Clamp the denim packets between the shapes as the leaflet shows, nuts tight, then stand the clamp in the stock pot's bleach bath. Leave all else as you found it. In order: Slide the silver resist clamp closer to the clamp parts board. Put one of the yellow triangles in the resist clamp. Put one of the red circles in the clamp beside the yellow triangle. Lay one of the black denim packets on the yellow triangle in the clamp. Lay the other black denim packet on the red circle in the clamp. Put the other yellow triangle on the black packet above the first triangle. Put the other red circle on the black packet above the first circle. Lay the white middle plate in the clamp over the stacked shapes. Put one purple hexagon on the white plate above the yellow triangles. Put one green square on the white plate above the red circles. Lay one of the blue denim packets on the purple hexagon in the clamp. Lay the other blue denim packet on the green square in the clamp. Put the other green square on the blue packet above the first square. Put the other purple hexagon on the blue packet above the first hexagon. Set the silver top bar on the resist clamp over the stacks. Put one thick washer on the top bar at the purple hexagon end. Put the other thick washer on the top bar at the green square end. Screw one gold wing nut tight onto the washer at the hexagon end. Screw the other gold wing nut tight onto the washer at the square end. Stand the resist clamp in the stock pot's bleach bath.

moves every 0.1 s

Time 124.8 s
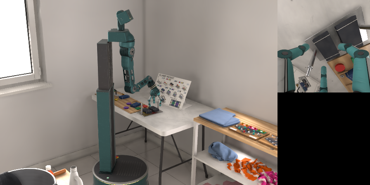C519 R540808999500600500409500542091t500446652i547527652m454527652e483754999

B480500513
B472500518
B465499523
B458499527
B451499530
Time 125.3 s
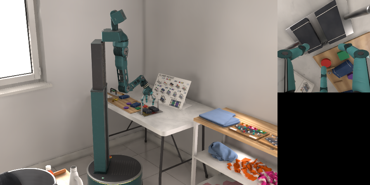C519 R520808999500600500407500536091t500446652i547527652m454527652e467754999

B445498533
R498499500 B441498538
B437498539
B433497541
B430497544
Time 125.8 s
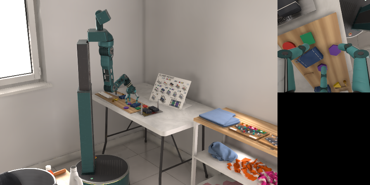C519 R478808999500600500403500522091t500446652i547527652m454527652e433754999

B429497544
B429497543
B429497544
B430497543
B432497542
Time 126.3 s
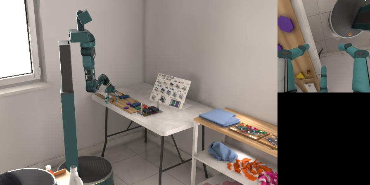C519 R428808999500600500400500506091t500446652i547527652m454527652e393754999

B436497540
B440497537
B445498533
B450498529
B456498526
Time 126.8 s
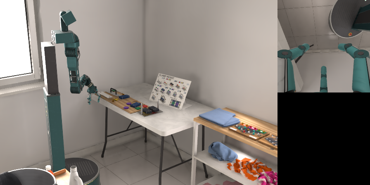C519 R386808999500600500400501492091t500446652i547527652m454527652e361754999

B463499522
B470499516
B478499513
B486499509
hold
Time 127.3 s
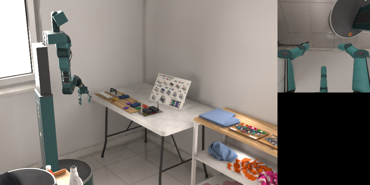C519 R367808999501600500401501486091t500446652i547527652m454527652e346754999

B503499505
B512500510
R502501501 B520500519
B529500526
B537501532
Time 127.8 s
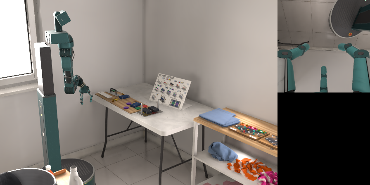C519 R372808999500600500402500482091t500446652i547527652m454527652e352754999

R501500501 B545501538
B551502542
B557503546
B562503549
B566504550
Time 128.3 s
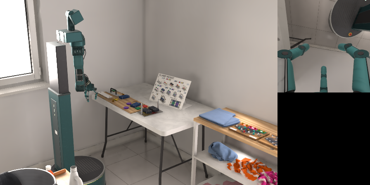C519 R382808999500600501405500468091t500446652i547527652m454527652e373754999

B568504552
B570504552
B571504551
B570504551
B568504548
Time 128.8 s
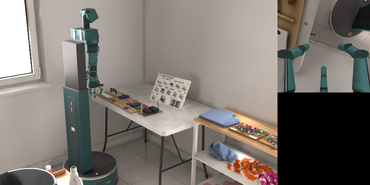C519 R392808999500600500413500450091t500446652i547527652m454527652e397754999

R499500500 B566504546
B561503542
B556503538
B550503535
B544502530
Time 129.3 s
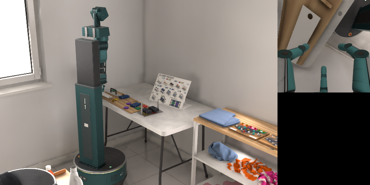C519 R396808999500600500423500436091t500446652i547527652m454527652e413754999

B536502523
B528501518
B520501513
R500499499 B511501507
hold
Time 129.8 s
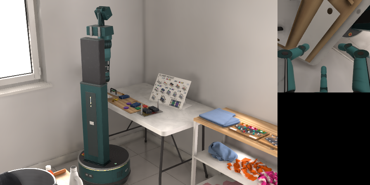C519 R397808999500600500427500432091t500446652i547527652m454527652e418754999

hold
hold
R500500499
hold
hold
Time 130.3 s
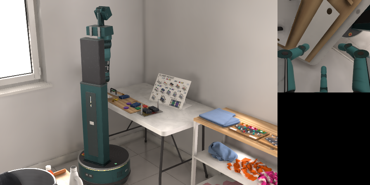C519 R397808999500600500427500432091t500446652i547527652m454527652e418754999

hold
hold
R503500497500503500500t500505500i496497500m505497500 B500500500
R507501495500506500500t500511500i491495500m509495500
R512502493500510500500t500512500i490494500m511494500
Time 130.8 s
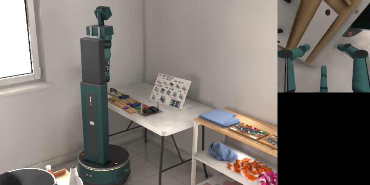C519 R398808999500600501424500435082t500451652i543525652m457525652e419754999

R516503490500513500500t500512500i490494500m510494500
R518503488500516500500t500512500i490494500m510494500
R520502488500517500500t500511500i490494500m510494500
R521502487500517500500t500511500i490494500m510494500
R520502487500517500500t500502499i496498499m503498499
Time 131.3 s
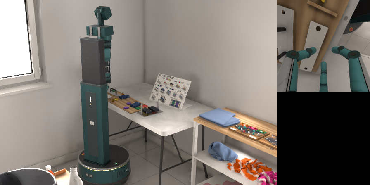C519 R408809999500600501409500459047t500469652i528516652m472516652e422754999

R520501487500518499500t500510497i487492495m513493495
R520501487499518499500t500502500i497498500m503499500
R520501487499517500500t500505499i493496498m507496498
R521500487500517500500t500512496i486492494m514492494
R521500487500517500500t500501500i499499500m501500500
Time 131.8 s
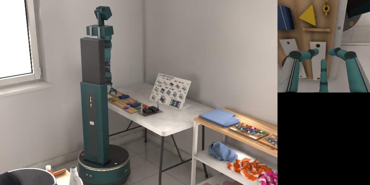C519 R419810999500600500400500491025t500477650i518510649m483510649e424754999

R520501487500518499500t500505499i493496498m506496498
R520502487500518499500t500492504i510506505m490506505
R520503488500517500500
R520504487500517500500t500494502
R520504487499517500500
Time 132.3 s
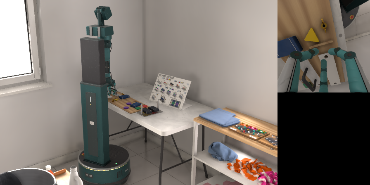C519 R430811999500600501403500524034t500474652i522513652m478512652e424754999

R518504488499516500500
R516504490500514499500
R512503493500510499500
R508502495500507500500
R504501497
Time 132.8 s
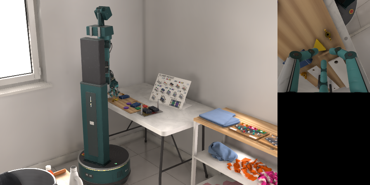C519 R438813999500600500411500545036t500474652i523513652m477513652e423754999

R501500499
hold
hold
R506505498499501500500t500498500i502501500m498501500
R512510496499503500500
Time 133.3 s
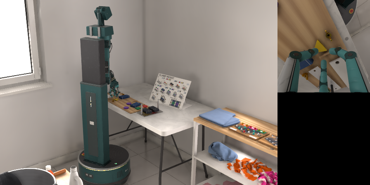C519 R439814999500600500411500546037t500473652i523513652m477513652e423754999

R511513496
R507514497
R503514498
R501513499
R500508500
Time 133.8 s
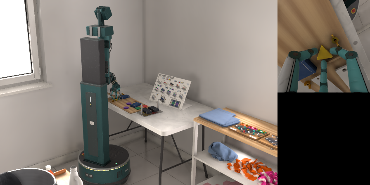C519 R443821999500600499412500548040t500472652i525514652m476514652e423754999

R500503501
hold
hold
hold
hold
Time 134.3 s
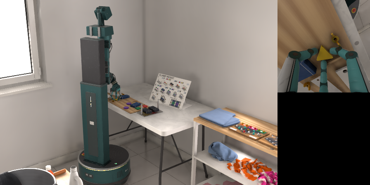C519 R443822999500600500412500548040t500472652i525514652m476514652e423754999

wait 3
Rt500501500i499500500
Rt500504500i496498500m503498500
hold
Rt500504500i496498500m503498500
Rt500504500i496498500m503498500
Rt500504500i496498500m503498500
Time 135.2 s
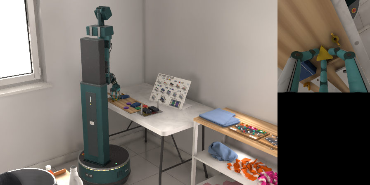C519 R443822999500600500412500548031t500477652i521512652m479512652e423754999

Rt500499500i499499500m504498500
Rt500503498i496498498m503498498
Rt500507497i492495496m508496496
Rt500511496i488493494m511494494
hold
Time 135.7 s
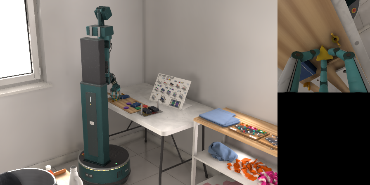C519 R443822999500600500412500548028t500478652i519511652m481511651e423754999

Rt500509497
hold
hold
R504495495500503500500
R509490489500507500500
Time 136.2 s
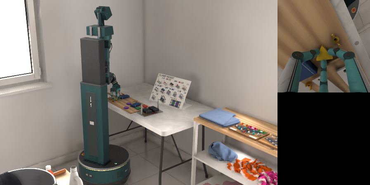C519 R444820999500600500414500551028t500478652i519511652m481511651e423754999

R515484481500511500500
R520480476500514499500
R524476472500516499500
R525475471500517500500
R523478472500516500500
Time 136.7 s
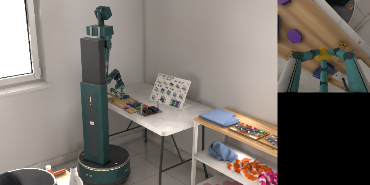C519 R456809999500600500431500573028t500478652i519511652m481511651e418753999

R521481474500514499500
R523483473499514499500
R525484470499516499500
R526486469499517499500
R526489470499517500500
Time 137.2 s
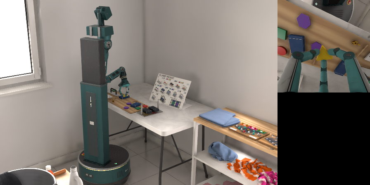C519 R469800999501600500455500589028t500478652i519511652m481511651e412753999

R526492471499516500500
R527494471499516500500
R528496468499517500500
R530498465500517499500
R532500464500517499500
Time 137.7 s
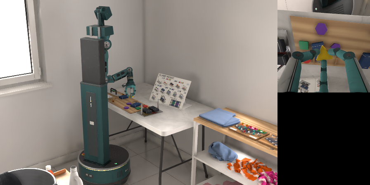C519 R483798999500600501485499599028t500478652i519511652m481511651e418754999

R532500463499518500500
R532500463499518500500
R532500464499518499500
R533500464499518499500
R532500464499518500500
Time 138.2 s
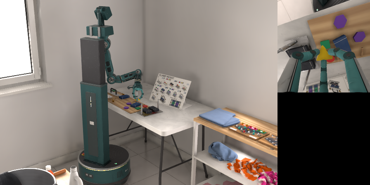C519 R501798999500600500519500598028t500478652i519511652m481511651e437753999

R532500463499518500500
R531500464499518500500
R530499465499517500500
R528499467499516499500
R523500473500514499500
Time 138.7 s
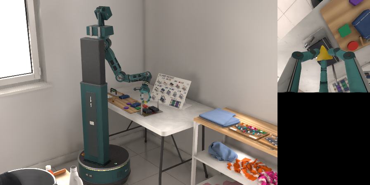C519 R517798999500600500549500587028t500478652i519511652m481511651e459746999

R517502480500511500500
R510506488499506500500
R504508495
R501506499
hold
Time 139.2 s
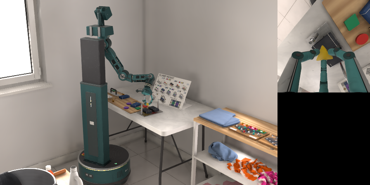C519 R521801999500600499555501583028t500478652i519511652m481511651e466742999

hold
hold
R499507501
R498515502
R497522503501499500500
R497524503
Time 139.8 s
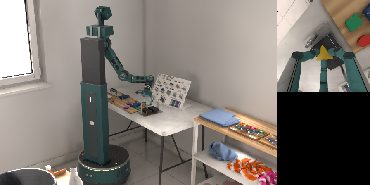C519 R520806999500600500555500584028t500478652i519511652m481511651e466742999

R498521502
R499515501
R500507500
hold
hold
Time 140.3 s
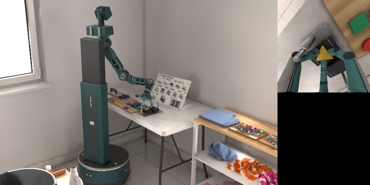C519 R520813999500600500554500584028t500478652i519511652m481511651e467742999

hold
Rt500505498i494496498m505497498
Rt500499500i499500500m501500500
Ri501500500m499500500
Rt500498500i501501500m499501500
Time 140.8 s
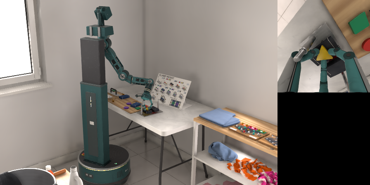C519 R520813999500600500554500584030t500477652i520512652m480512652e466742999

Rt500498500i502501500m498501500
Rt500497500i502501500m498501500
Rt500497500i503502500m497502500
Rt500497500m498501500
Rm498501500
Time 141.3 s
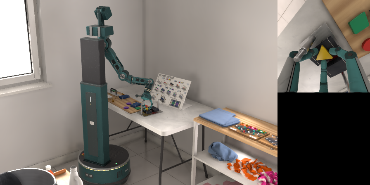C519 R520813999500600500554500584038t500472652i524514652m476514652e466742999

hold
R500497500t500499500m499501501
R500492500
R500487500i501500500
R500483500
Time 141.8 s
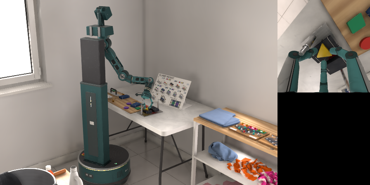C519 R520809999500600500554500584041t500471652i525514652m475514653e466742999

R500483500
R500485500
R500490500
hold
hold
hold
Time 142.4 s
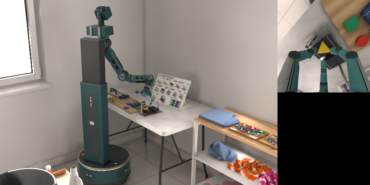C519 R520804999500600500554500584041t500471652i525514652m475514653e465742999

R500495505499496500500t500495500i505503500m495503500
R499490511499492500500t500490500i509505500m491505500
R498484519500489500500
R498480524500485500500
R499480529500483500500
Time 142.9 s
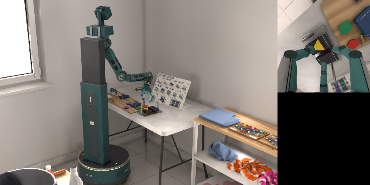C519 R519797999500600499540501592060t500462652i533519653m467519653e461745999

R498485533500482500500
R498491536501481500500
R498498537501481500500
R498507535500481500500
R498516531500481500500
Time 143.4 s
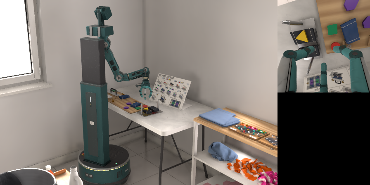C519 R518794999501600499506501600061t500461652i534519652m466520653e454748999

R498524527501481500500
R498530523501481500500
R499531520500482500500
R499529517500484500500
R500522513500488499500
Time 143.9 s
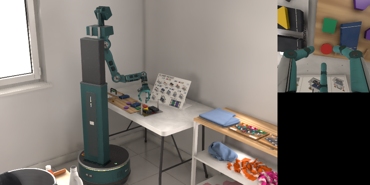C519 R517809999500600499472501596061t500461652i534519652m466520653e447751999

R499515509501492499500
R499507504
R500502501500499500500
hold
hold
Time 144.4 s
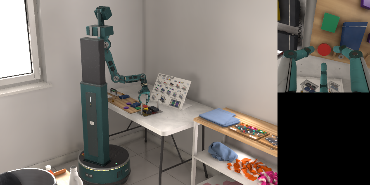C519 R517813999500600500465500594061t500461652i534519652m466520653e446751999

R500509501
R500518502
R500520502
R501518501
R500511500
